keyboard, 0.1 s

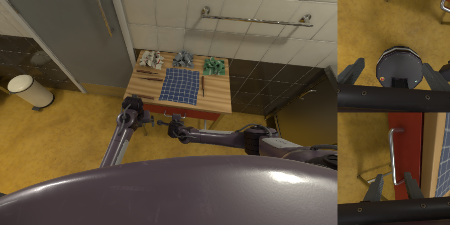R 49 807 384, 9 77 64, 11 -64 76, 40. L -146 698 297, 0 100 0, 99 0 11, 110. Base. Camera 902, 0 88 47, 100 0 0

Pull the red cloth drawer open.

R> f2 w2
